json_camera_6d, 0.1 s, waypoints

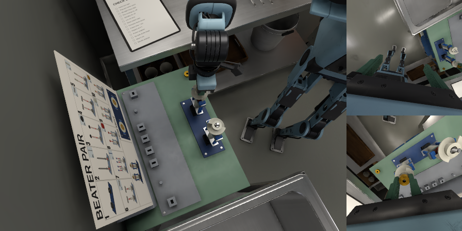R 89 -90 702, 1 34 94, 5 94 -34, 25. L 488 27 380, 2 34 94, -94 -32 13, 110. Base. Camera 1629, -1 -34 -94
{"right": {"position": [0.089, -0.090, 0.702], "rotation": [0.999, -0.045, 0.008, 0.045, 0.940, -0.337], "gripper": 0.025}, "left": {"position": [0.488, 0.027, 0.380], "rotation": [-0.343, 0.886, -0.312, -0.939, -0.317, 0.131], "gripper": 0.110}, "base": [0.000, 0.000, 0.000]}

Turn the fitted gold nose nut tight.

{"right": {"position": [0.089, -0.090, 0.702], "rotation": [0.798, 0.565, -0.210, -0.602, 0.753, -0.265], "gripper": 0.000}, "left": {"position": [0.488, 0.027, 0.381], "rotation": [-0.343, 0.886, -0.311, -0.939, -0.317, 0.131], "gripper": 0.110}, "base": [0.000, 0.000, 0.000]}
